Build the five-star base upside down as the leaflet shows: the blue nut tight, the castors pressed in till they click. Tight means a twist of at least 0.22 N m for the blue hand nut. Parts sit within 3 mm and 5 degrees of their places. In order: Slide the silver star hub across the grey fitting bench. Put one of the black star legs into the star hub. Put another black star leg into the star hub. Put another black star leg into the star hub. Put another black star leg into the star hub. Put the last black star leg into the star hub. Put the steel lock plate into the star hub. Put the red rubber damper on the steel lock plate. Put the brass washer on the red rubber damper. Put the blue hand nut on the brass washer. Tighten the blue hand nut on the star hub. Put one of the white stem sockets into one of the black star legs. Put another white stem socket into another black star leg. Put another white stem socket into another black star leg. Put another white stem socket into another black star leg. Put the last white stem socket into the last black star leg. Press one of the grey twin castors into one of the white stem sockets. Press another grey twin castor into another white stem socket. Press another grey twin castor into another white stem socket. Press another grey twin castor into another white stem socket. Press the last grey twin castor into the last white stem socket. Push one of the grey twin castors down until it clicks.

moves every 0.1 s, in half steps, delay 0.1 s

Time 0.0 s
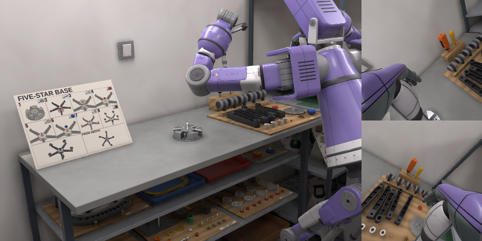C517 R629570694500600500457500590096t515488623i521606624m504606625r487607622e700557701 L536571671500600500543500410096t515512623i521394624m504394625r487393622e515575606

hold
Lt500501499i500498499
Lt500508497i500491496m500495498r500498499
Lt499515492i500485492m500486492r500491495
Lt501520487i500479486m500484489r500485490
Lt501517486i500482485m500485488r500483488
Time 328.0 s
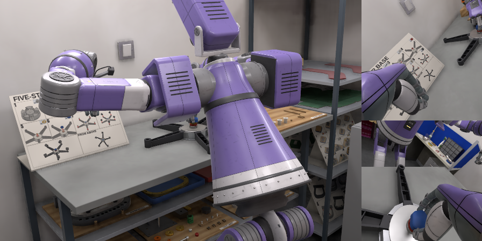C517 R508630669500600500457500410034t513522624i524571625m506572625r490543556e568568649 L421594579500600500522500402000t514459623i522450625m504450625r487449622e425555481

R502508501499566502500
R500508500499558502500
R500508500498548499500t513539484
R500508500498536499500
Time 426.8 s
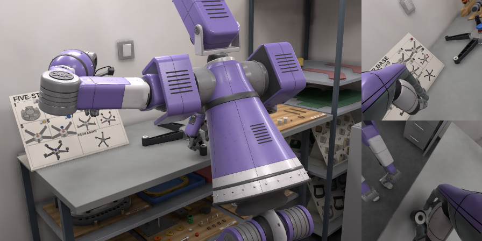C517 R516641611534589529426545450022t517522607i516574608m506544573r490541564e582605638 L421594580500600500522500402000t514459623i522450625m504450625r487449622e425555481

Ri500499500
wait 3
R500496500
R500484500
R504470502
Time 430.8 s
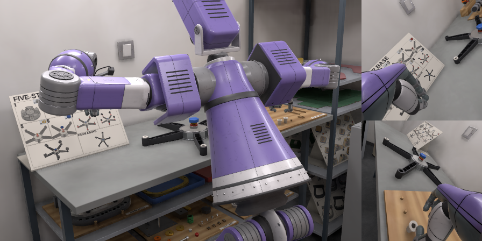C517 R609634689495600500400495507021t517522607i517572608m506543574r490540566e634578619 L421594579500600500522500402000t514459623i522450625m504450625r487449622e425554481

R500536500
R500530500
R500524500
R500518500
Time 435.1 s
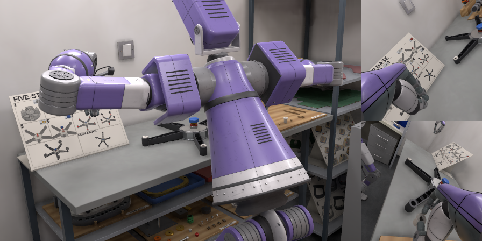C517 R577631667496600499405496470009t518530606i518563608m506545563r490543556e637575616 L421594580500600500522500402000t514459623i522450625m504450625r487449622e425554481

R449504467500482500500
R467512480499488502500
R485518489
R495514496
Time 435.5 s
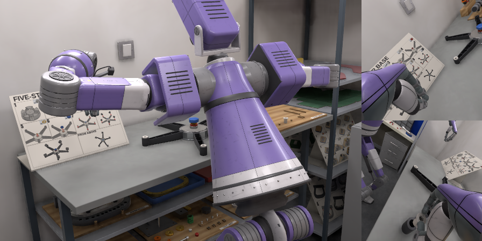C517 R567632660496600498410496457009t518530606i518563608m506545563r490543556e634577619 L421594580500600500522500402000t514459623i522450625m504450625r487449622e425555481

R498506499500500500500
hold
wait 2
R502502501
R503504499
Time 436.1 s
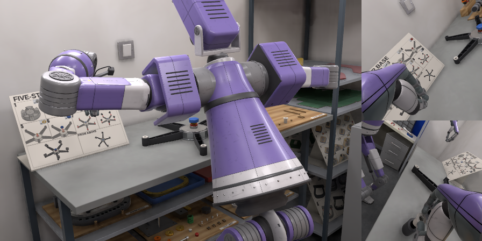C517 R566634660496600498410496456009t518530606i518563608m506545563r490543556e634578619 L421594580500600500522500402000t514459623i522450625m504450625r487449622e425555481

R503508499
R502510501
R500512500
R500512500
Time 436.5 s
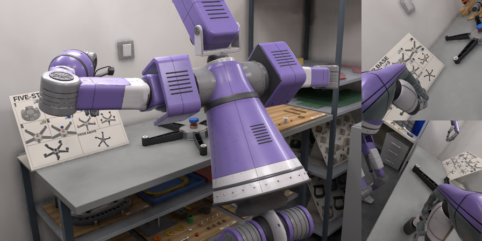C517 R566636660496600498410496456009t518530606i518563608m506545563r490543556e634578619 L421594579500600500522500402000t514459623i522450625m504450625r487449622e425555481

R500510500
R500510500
R500514500
R500514500
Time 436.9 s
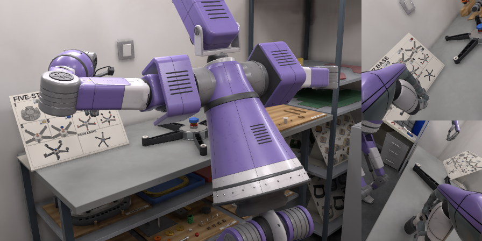C517 R566637660496600498410496456009t518530606i518563608m506545563r490543556e634579619 L421594579500600500522500402000t514459623i522450625m504450625r487449622e425555481

R499510502
R500510500
R500512500
R502510501t499502498
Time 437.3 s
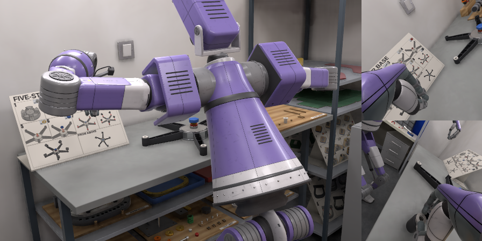C517 R566640660496600498410496456009t518530606i518563608m506545563r490543556e633580619 L421594579500600500522500402000t514459623i522450625m504450625r487449622e425555481

R502506501
hold
hold
R500500500
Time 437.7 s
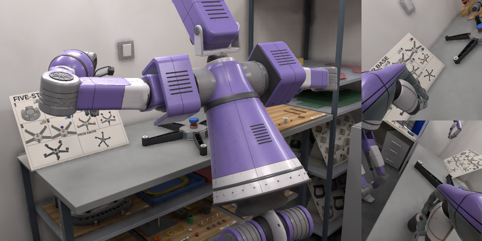C517 R566642660496600498410496456009t518530606i518563608m506545563r490543556e633580619 L421594580500600500522500402000t514459623i522450625m504450625r487449622e425555481

Rt500502499i501495498
Rt500501500i500498500
Rt500499500i500501500
Rt500498500i500502500
Rt500497500i500503500
Rt499494500i499507499m500499504r500499504
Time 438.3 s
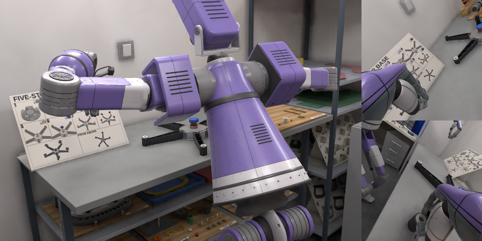C517 R566642660496600498410496456011t518529606i518565609m506545563r490543556e633580619 L421594580500600500522500402000t514459623i522450625m504450625r487449622e425555481

Rt499494501i499507499m500498507r500498506
Rt499496500m500498507r500497507
Ri500502500m500500506r500499505
Rm500500505r500500504
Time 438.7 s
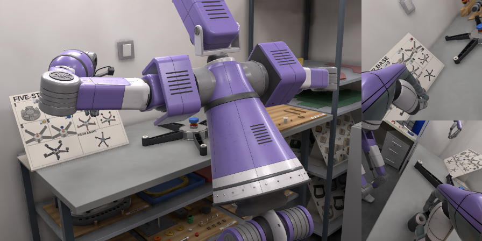C517 R566642660496600498410496456020t516522607i517572608m506543570r490540562e633580619 L421594580500600500522500402000t514459623i522450625m504450625r487449622e425555481

R500498500
R500486500r500500502
R502472501
R512460507500506500500
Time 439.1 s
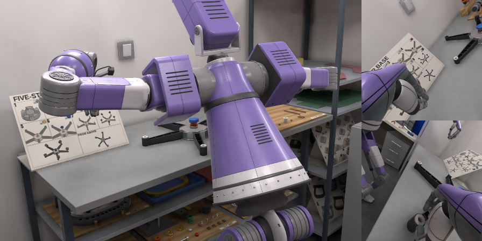C517 R566640660496600498410496456020t516522606i517572608m506543574r490540566e633580619 L421594580500600500522500402000t514459623i522450625m504450625r487449622e425555481

R525458517500516500500
R548468531499528502500
R567484546499538502500
R581494554500546500500
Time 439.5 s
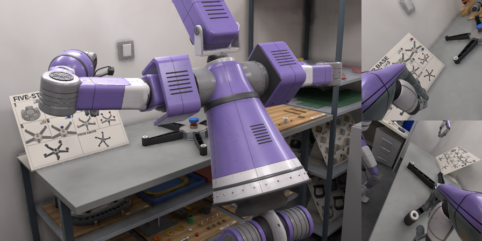C517 R573632665495600499405495470020t516522606i517572608m506543574r490540566e636575616 L421594579500600500522500402000t514459623i522450625m504450625r487449622e425555481

R582500557500548500500
R582500557500548500500
R584500558502548501500
R586500558502550501500
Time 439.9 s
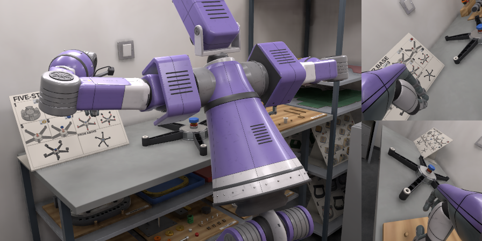C517 R590632677495600500400495504020t516522606i517572608m506543574r490540566e640569612 L421594579500600500522500402000t514459623i522450625m504450625r487449622e425555481

R585500556500548500500
R581500554500548500500
R572500550500542500500
R561500541501536498500
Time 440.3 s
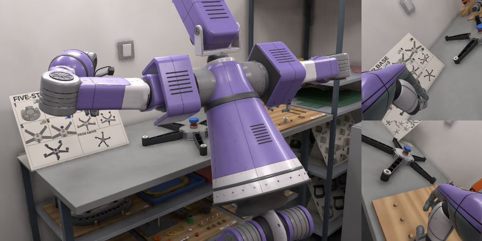C517 R608632688494600502407494537020t516522606i517572608m506543574r490540566e640567611 L421594580500600500522500402000t514459623i522450625m504450625r487449622e425555481

R549500534501530498500
R537500525503522499500
R523500516502514501500
R511500509
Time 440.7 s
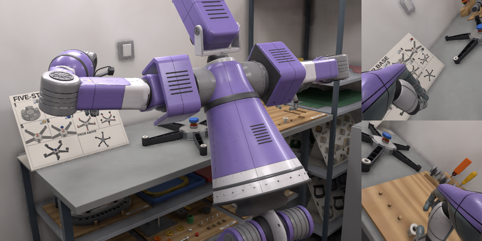C517 R617632695495600503416494554020t516522606i517572608m506543574r490540566e640569612 L421594579500600500522500402000t514459623i522450625m504450625r487449622e425555481

R503500503
hold
hold
R499510502
R498522504
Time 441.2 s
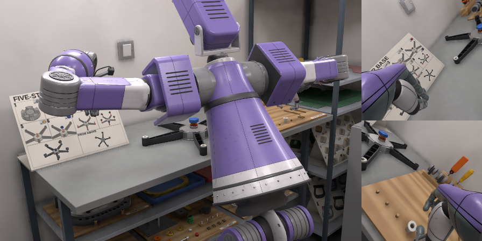C517 R618632696495600504417494556020t516522606i517572608m506543574r490540566e640569612 L421594579500600500522500402000t514459623i522450625m504450625r487449622e425555481

R498532504498500499500
R499536502
R500534500
R501530498
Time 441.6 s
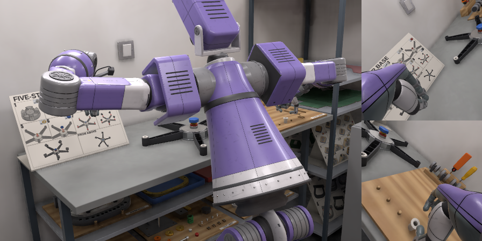C517 R618638696495600503417494556020t516522606i517572608m506543574r490540566e639572613 L421594580500600500522500402000t514459623i522450625m504450625r487449622e425555481

R500524500
R500518500
R500508500
R500502500
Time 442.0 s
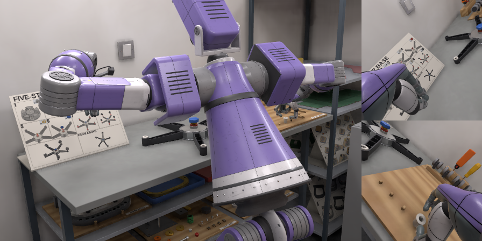C517 R618643696495600503417494556020t516522606i517572608m506543574r490540566e638575614 L421594580500600500522500402000t514459623i522450625m504450625r487449622e425555481

hold
hold
Rt501503500i500497500
Rt501505500i500495500
hold
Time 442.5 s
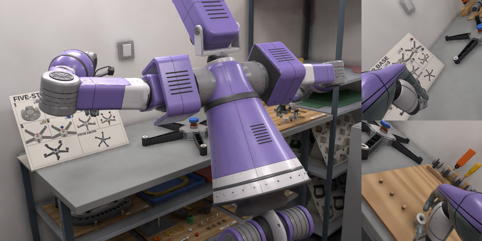C517 R618643696495600503417495556018t517524606i517570608m506543574r490540566e638575614 L421594580500600500522500402000t514459623i522450625m504450625r487449622e425555481

Ri500495500
Ri501495500
Rt500501500i501495500
Rt500502500i501495500
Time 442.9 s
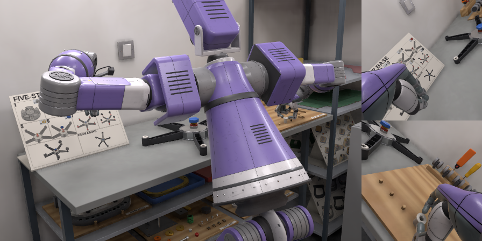C517 R618643696495600503417494556011t517528606i518564608m506543574r490540566e638575614 L421594580500600500522500402000t514459623i522450625m504450625r487449622e425555481

Rt500503500i500495500
Rt500501500i500499500
Rt500502499i500497498m500500499r500500499
Rt501504498i501495497m500500497r500500497
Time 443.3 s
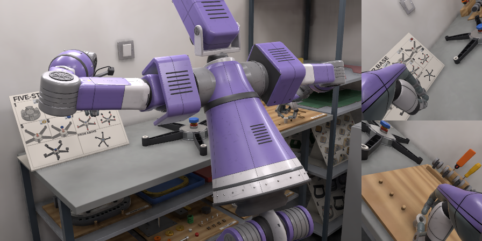C517 R618643696495600503417494556009t517528607i518562609m506543574r490540566e638575614 L421594579500600500522500402000t514459623i522450625m504450625r487449622e425555481

hold
Rm500500497r500500497
Rt500503498m500500497r500500497
Rm500500497
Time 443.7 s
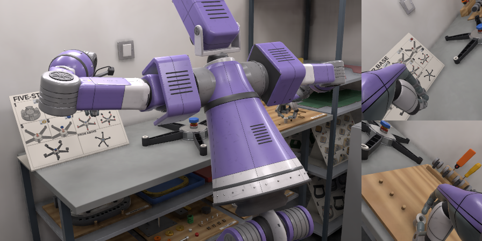C517 R618643696495600503417495556009t518529607i518563608m507543570r490540562e638575614 L421594579500600500522500402000t514459623i522450625m504450625r487449622e425555481

Rm500500497r500500497
hold
Rt499503498m500500497r500501497
hold
hold
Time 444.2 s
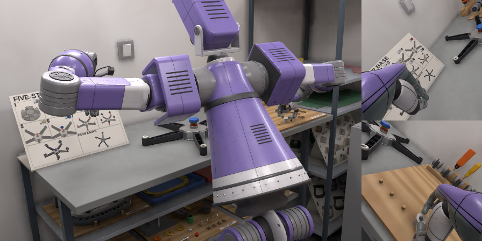C517 R618643696495600503417495556009t518529607i518563608m507543566r490541558e638575614 L421594579500600500522500402000t514459623i522450625m504450625r487449622e425555481

R500486500m500501498r500501498
R497470501
R487452499
R468446497500498500500
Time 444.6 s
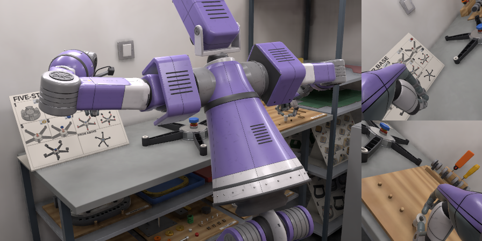C517 R618639696495600503417495556009t517529607i518563608m507544563r490542556e638573614 L421594580500600500522500402000t514459623i522450625m504450625r487449622e425555481

R440452494500496500500
R412468493500494500500
R395482490500494500500
R389494490500494500500
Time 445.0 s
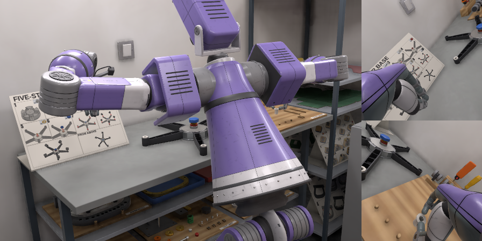C517 R603631695496600503416495553009t517529607i518563608m507544563r490542556e640569612 L421594579500600500522500402000t514459623i522450625m504450625r487449622e425555481

R389500490499494502500
R387500491499494502500
R387500491500494500500e477526527
R385500490500494500500e471530533
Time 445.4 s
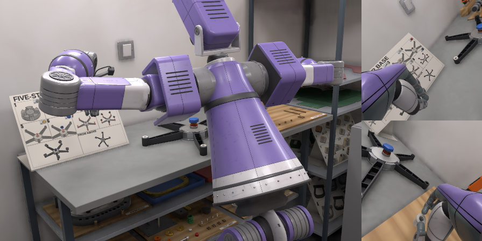C517 R580630692496600502414495550009t517529607i518563608m507544563r490542556e637574615 L421594580500600500522500402000t514459623i522450625m504450625r487449622e425555481

R388498492502494501500
R387502489500494500500
R387500491500494500500
R387500491500494500500
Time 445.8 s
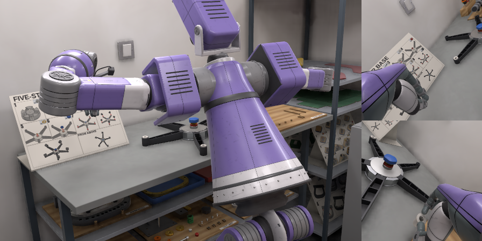C517 R557630690496600502411495546009t517529607i518563608m507544563r490542556e630581623 L421594579500600500522500402000t514459623i522450625m504450625r487449622e425555481

R385500490499492502500
R385500490499492502500
R389500490500494500500
R389500490503494499500
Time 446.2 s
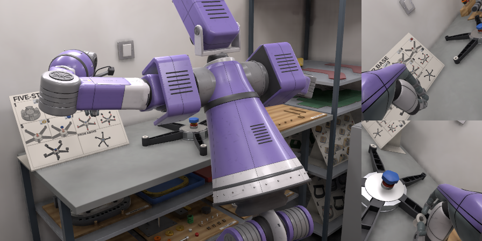C517 R530630688496600501409495541009t517529607i518563608m507544563r490542556e613590634 L421594580500600500522500402000t514459623i522450625m504450625r487449622e425555481

R389498490502494501500e413536530
R389500490500494500500e399552522
R389502490500494500500e392552515
R385502490500494500500e389538511
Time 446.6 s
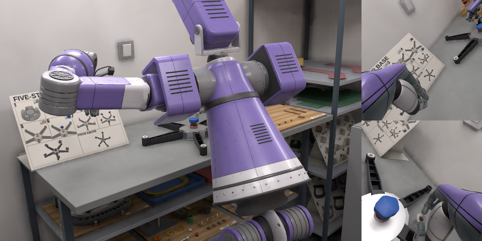C517 R509630686496600501407495538009t517529607i518563608m507544563r490542556e598596638 L421594580500600500522500402000t514459623i522450625m504450625r487449622e425555481

R387500491502494501500e393518511
R389500490502494501500
R387498489502494501500
R388498492502494501500
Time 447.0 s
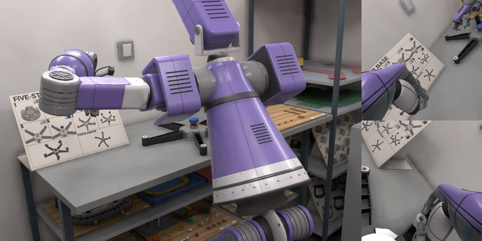C517 R486630684495600501406495533009t517529607i518563608m507544563r490542556e576601641 L421594580500600500522500402000t514459623i522450625m504450625r487449622e425555481

R393500491500494500500
R401500493502494501500
R418500493502496501500
R435500494
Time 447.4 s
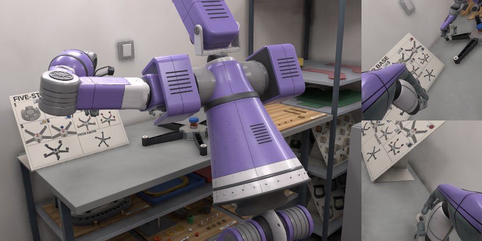C517 R464630682496600501404496529009t517529607i518563608m507544563r490542556e555597640 L421594580500600500522500402000t514459623i522450625m504450625r487449622e425555481

R451498497502498501500
R468500497
R484500497
hold
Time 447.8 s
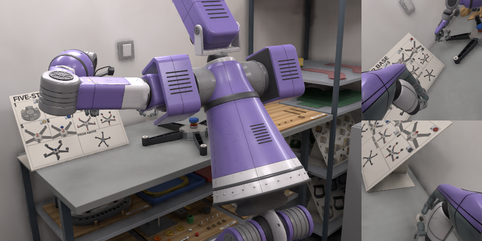C517 R455630681496600501404496528009t517529607i518563608m507544563r490542556e544593638 L421594580500600500522500402000t514459623i522450625m504450625r487449622e425555481

hold
hold
hold
B501498501
B502493503
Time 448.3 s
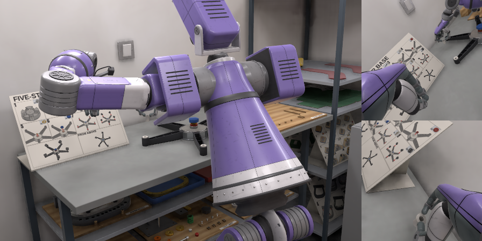C517 R455630681495600501404495528009t517529607i518563608m507544563r490542556e543593638 L421594580500600500522500402000t514459623i522450625m504450625r487449622e425555481

B504488506
B506483509
R501500503 B508478511
B509474513
